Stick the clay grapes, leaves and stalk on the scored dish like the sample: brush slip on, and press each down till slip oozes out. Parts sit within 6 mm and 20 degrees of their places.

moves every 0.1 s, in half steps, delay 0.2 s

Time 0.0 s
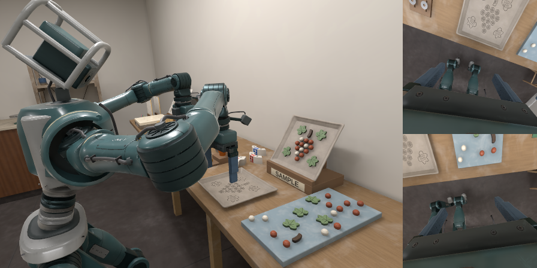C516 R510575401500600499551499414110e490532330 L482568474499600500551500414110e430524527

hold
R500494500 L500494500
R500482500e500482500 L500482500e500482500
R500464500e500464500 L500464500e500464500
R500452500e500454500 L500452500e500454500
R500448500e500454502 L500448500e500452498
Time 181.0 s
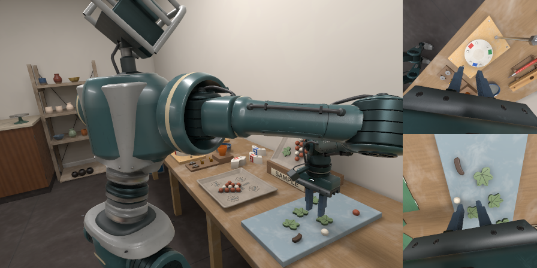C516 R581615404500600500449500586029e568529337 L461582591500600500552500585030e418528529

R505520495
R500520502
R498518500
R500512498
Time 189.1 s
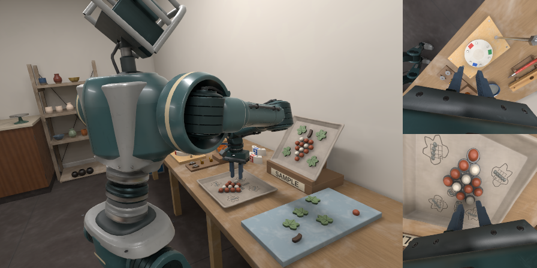C516 R533624493500600500417500555029e557542428 L461582591500600500552500585030e418528529

R585472428498532500500
R592482423498536500500
R594488421500538500500
R594492423500536500500
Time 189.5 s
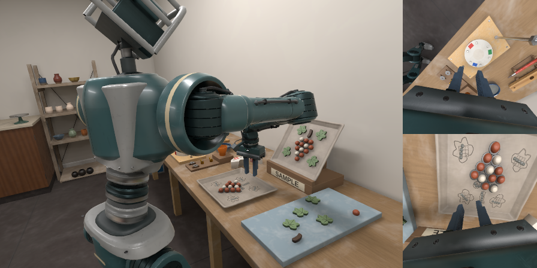C516 R549616479500600500430500571029e568535414 L461582591500600500552500585030e418528529

R592492423498536500500
R592494423498536500500
R592496423500536500500
R594500423500536500500e511488421
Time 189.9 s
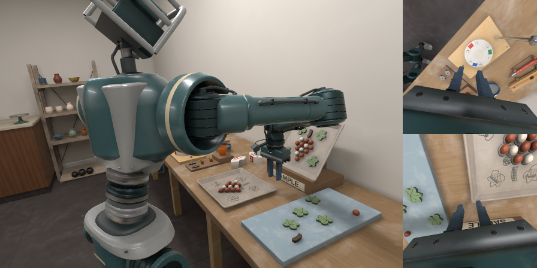C516 R569614462500600500452500588029e576532395 L461582591500600500552500585030e418528529

R594500423500536500500
R594500423498536500500
R594502423498536500500
R594504421500536500500
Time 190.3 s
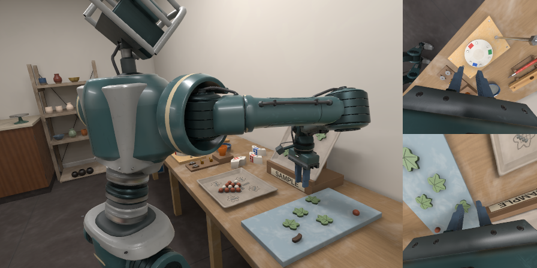C516 R589613445500600501477499597029e579531378 L461582591500600500552500585030e418528529

R592506423500536498500
R588508426500534498500
R582510433500532500500
R562510450500524500500
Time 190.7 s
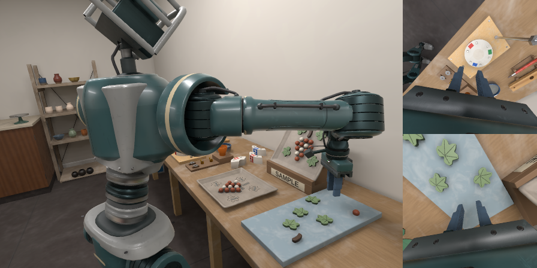C516 R608614428500600500504500600029e578531366 L461582591500600500552500585030e418528529

R539512469500514498500
R518518487500506498500
R505522495e502502510
R500522500
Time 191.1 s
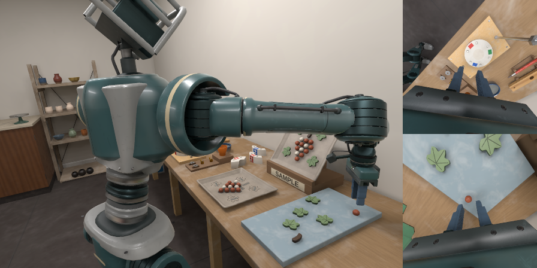C516 R620617418500600500519500598029e578533363 L461582591500600500552500585030e418528529

R500516500
R498512500
hold
hold
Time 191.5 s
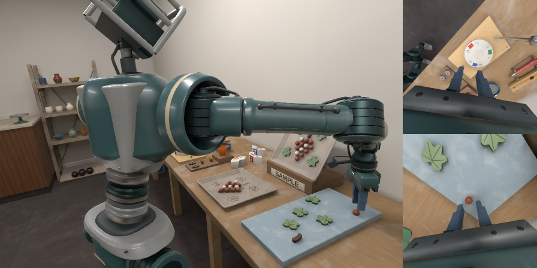C516 R620621418500600500520500598029e578534365 L461582591500600500552500585030e418528529

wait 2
R500516498
R499532496500500500496
R499530496
R500518500
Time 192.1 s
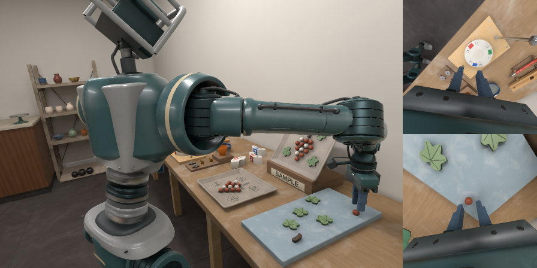C516 R620623418500600500520500598029e578535366 L461582591500600500552500585030e418528529

R500508500
hold
R500502500
R500502500500500500492
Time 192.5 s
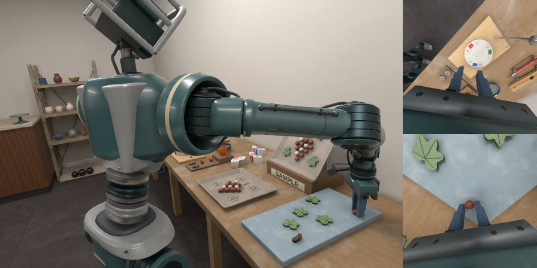C516 R620627418500600500519500598025e578537367 L461582591500600500552500585030e418528529

R500500500
hold
hold
hold
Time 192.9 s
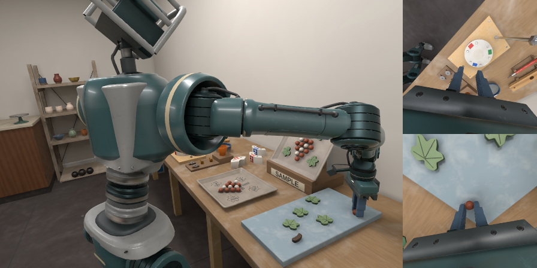C516 R620627418500600500520500598019e578537367 L461582591500600500552500585030e418528529

R500500500500500500497
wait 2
R500486500
R500472500
R500460500
R494456503
R470462524
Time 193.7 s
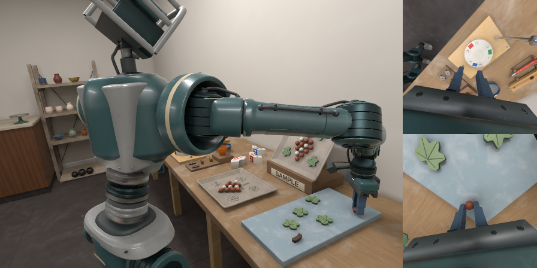C516 R620625418500600500519500598019e578536366 L461582591500600500552500585030e418528529

R443468545
R419478561
R407486569498498502500
R401492572e504490534
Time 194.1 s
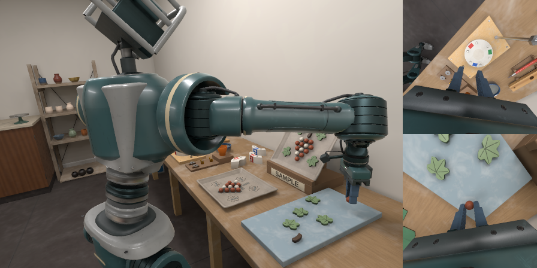C516 R614616423501600500520500598019e578532364 L461582591500600500552500585030e418528529

R401494574500498500500e504494544
R401496574500498500500e503496552
R401500574500498502500e501502563
R403500572500498502500e498504569
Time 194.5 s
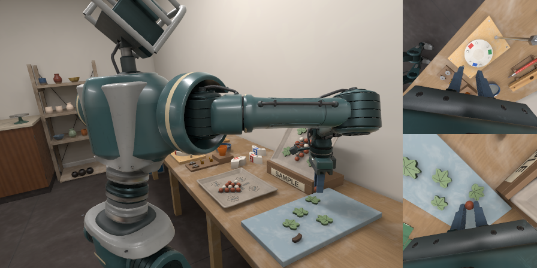C516 R594614438501600500518500598019e578531370 L461582591500600500552500585030e418528529

R401500572e494506572
R403504572500498500500e489508579
R403504574e484510582
R403506574e477512587
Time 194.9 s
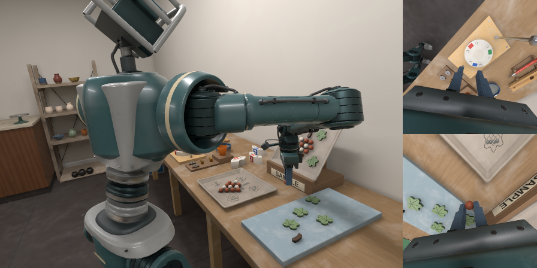C516 R573614454500600500517500599019e578531385 L461582591500600500552500585030e418528529

R403510572500498502500e471512588
R408516567
R418520563
R441522545
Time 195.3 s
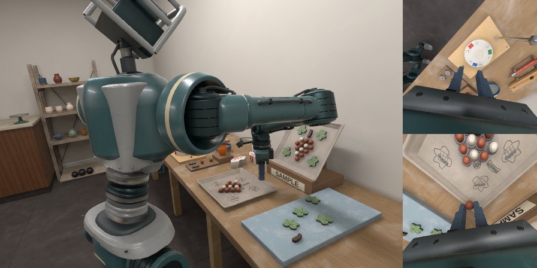C516 R552615470500600500516500599019e573533404 L461582591500600500552500585030e418528529

R464524527500498500500
R486524511
R496524503
R500522500
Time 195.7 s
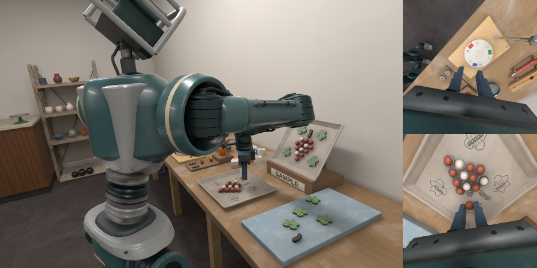C516 R538620480500600500515500599019e566538416 L461582591500600500552500585030e418528529

R500518500502500500500
R500510500
hold
hold
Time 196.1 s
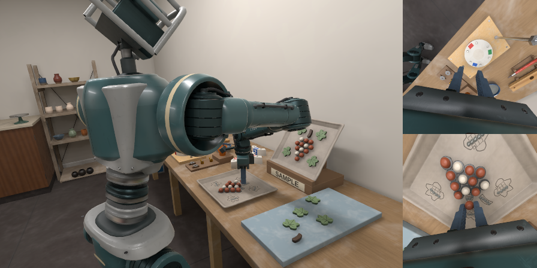C516 R538625480500600500515500599019e565540417 L461582591500600500552500585030e418528529

R500520500
R498538500
R498536500
R500522500
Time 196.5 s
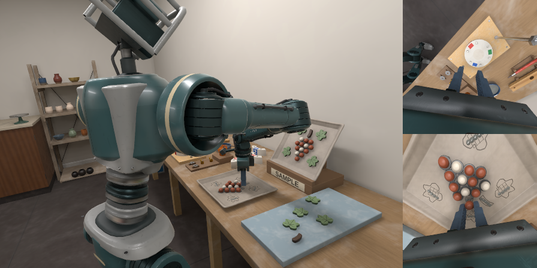C516 R538628480500600500515500599019e565541417 L461582591500600500552500585030e418528529

R500512500
hold
hold
hold
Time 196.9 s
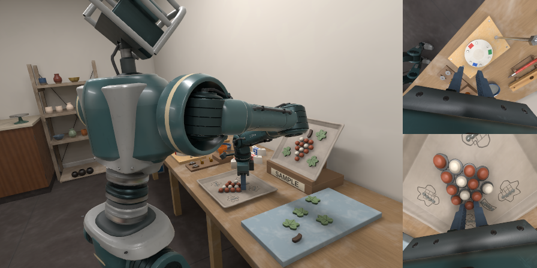C516 R538631480500600501515499599019e564544418 L461581591500600500552500585030e418528529

hold
R500508500
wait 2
R500506500
R500504500
R500502500
R500502500500500500505
hold
R500500500
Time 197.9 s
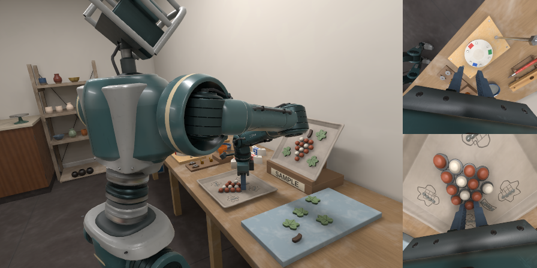C516 R538631480500600500515500599020e564544418 L461582591500600500552500585030e418528529

R500490498
R500478498
R500464500
R504456497500496500534
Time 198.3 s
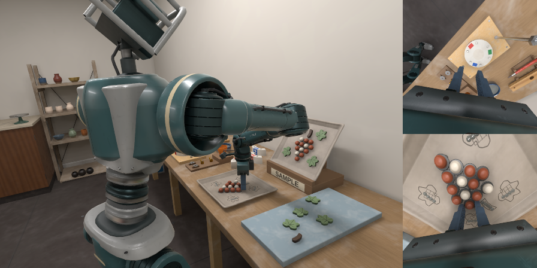C516 R538630480500600500515500599024e564544418 L461582591500600500552500585030e418528529

R524448473500476500500
R545446445500450500500
R565456418500426500500e548454412
R576470401500412500500e545458397
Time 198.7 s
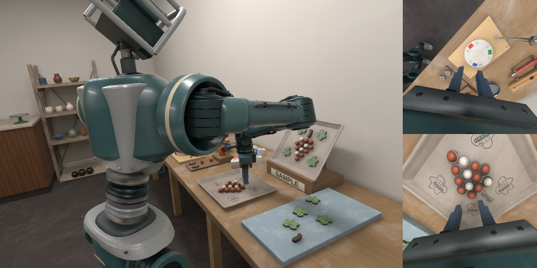C516 R541620477500600501502499600043e567539414 L461582591500600500552500585030e418528529

R581482396500406500500
R583490394500402500500
R585494394500400498500
R585496396500402498500
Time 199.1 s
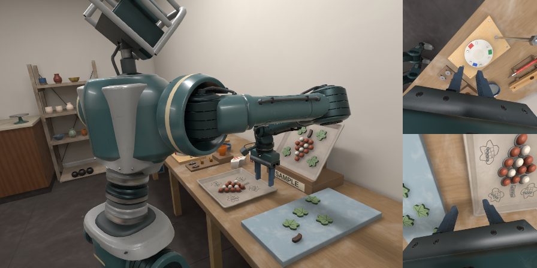C516 R559614453500600501434499575058e578530386 L461582591500600500552500585030e418528529

R583500396500404498500e497486391
R580504399500406500500
R578508401500408500500
R576512403500412498500
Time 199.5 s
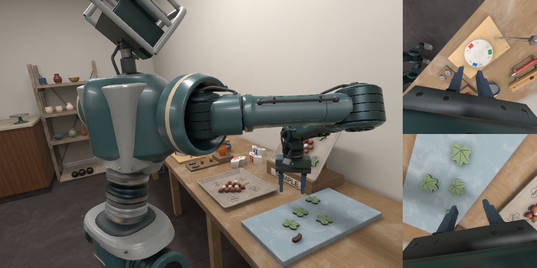C516 R575614433500600501403500523058e578528367 L461582591500600500552500585030e418528529

R560512425500430498500
R540516450500452498500
R520518476500474500500
R507522493
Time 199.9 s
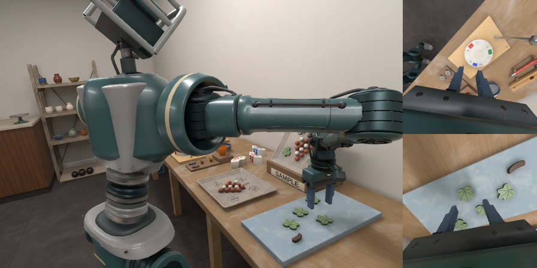C516 R589616415500600501406500467058e574528350 L461582591500600500552500585030e418528529

R500522500
R498518502
R498512502
R500504500
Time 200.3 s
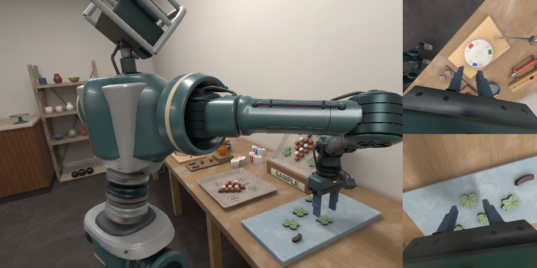C516 R590621413499600501408500460058e574529349 L461582591500600500552500585030e418528529

hold
hold
R502516500
R504532499500500498495e505504515
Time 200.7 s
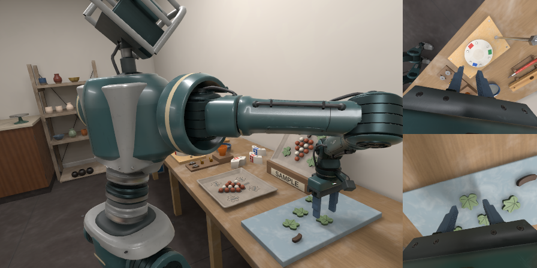C516 R590621413499600500408500460058e574530349 L461582591500600500552500585030e418528529

R504530499e505504515
R502520500500500500500e504502511
hold
R500502500
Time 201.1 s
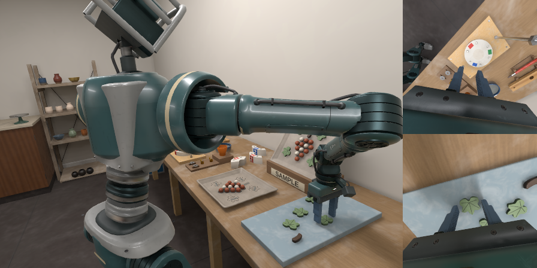C516 R591627413500600500408500460053e575530352 L461582591500600500552500585030e418528529

hold
R500502500500500500490
hold
R500500500
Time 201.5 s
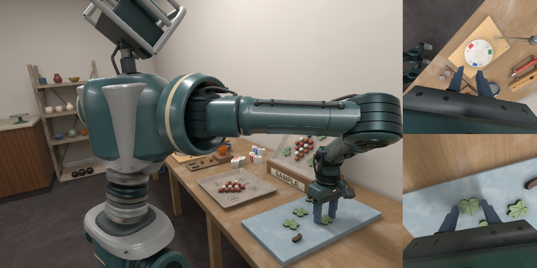C516 R591627413500600500408500460053e575531352 L461582591500600500552500585030e418528529

hold
hold
R500500500500500500497
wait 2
R500486500
R500472500
R500460500
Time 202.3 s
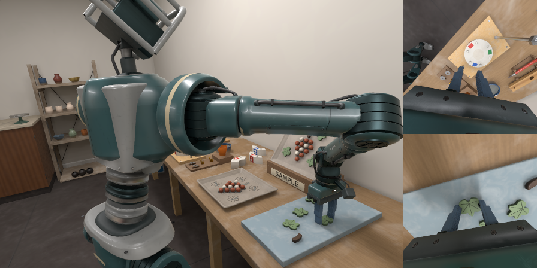C516 R591628413500600500408500460044e575531352 L461582591500600500552500585030e418528529

R494456503500494500500
R471460521500468500500
R444466540500438500500
R423476556500418500500
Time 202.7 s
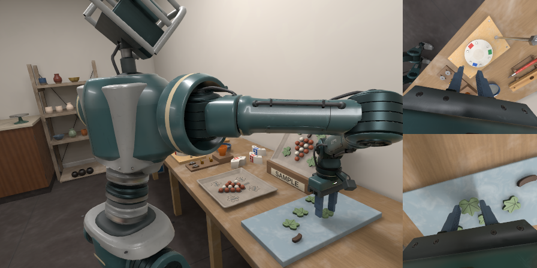C516 R590620413500600500409500459044e574529349 L461582591500600500552500585030e418528529

R413484562500406500500e518492556
R410492565500402500500e516490570
R412496564500402500500e515494576
R409498563500404500500e511498585
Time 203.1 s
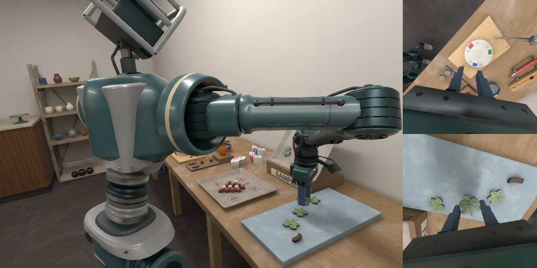C516 R576614424500600500445500417044e576527356 L461582591500600500552500585030e418528529

R409498563500402500500e506496592
R412502564500402500500e501500597
R410504565500402500500e494502603
R410506565500402502500e486504606
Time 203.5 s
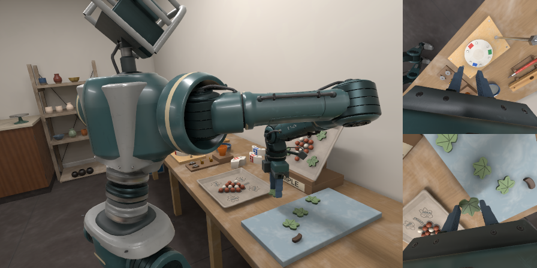C516 R557614438500600500515500401044e579526374 L461582591500600500552500585030e418528529

R412508564500404502500e478504603
R415516560502408500500e469506603
R421520557502414500500e465512591
R441524543500434502500
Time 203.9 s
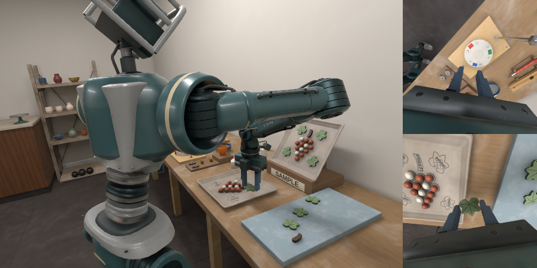C516 R537615452500600499577500436044e576527397 L461582591500600500552500585030e418528529

R464526527500458502500
R484526511502482500500
R496524503
R500522500500500500500
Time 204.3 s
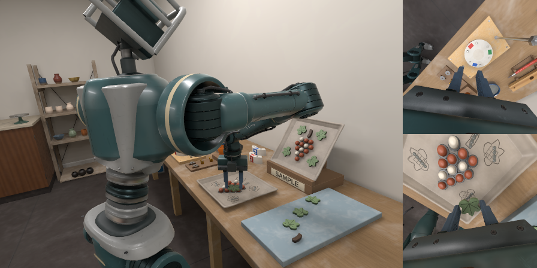C516 R524620461500600499598500481044e569530413 L461582591500600500552500585030e418528529

R502518500
R502510500
hold
R500500500
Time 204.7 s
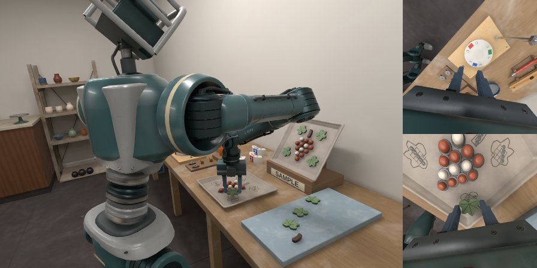C516 R524625461500600500599500483044e568533414 L461582591500600500552500585030e418528529

hold
R500502500
R500518502
R501534504
R498534502
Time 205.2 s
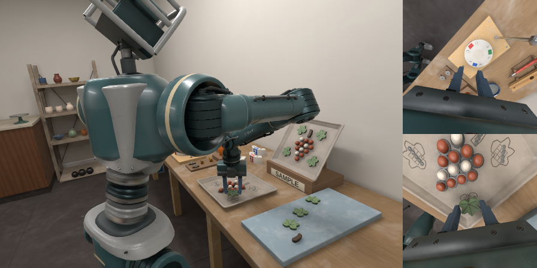C516 R524626461500600500598500483044e568533414 L461582591500600500552500585030e418528529

R500524502
R500512500
R502508500
hold
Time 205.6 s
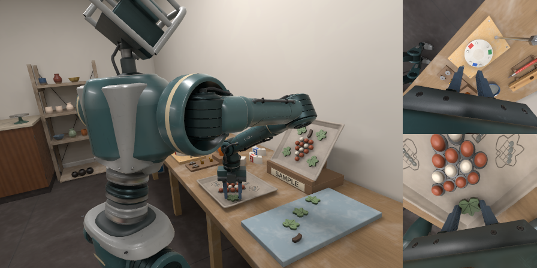C516 R524631462500600500599500483045e567537415 L461582591500600500552500585030e418528529

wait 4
R502506500
R502504500
hold
R502502500500502500506
hold
hold
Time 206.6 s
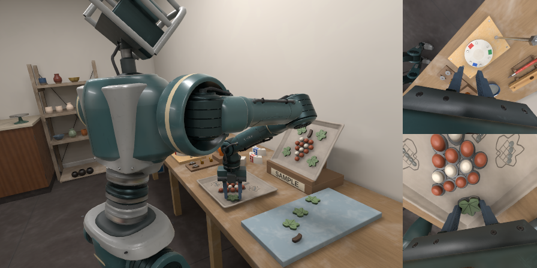C516 R524631462500600500599500483044e567537415 L461582591500600500552500585030e418528529

R500500500
R500498500
R500490500
R500478500
R500466500
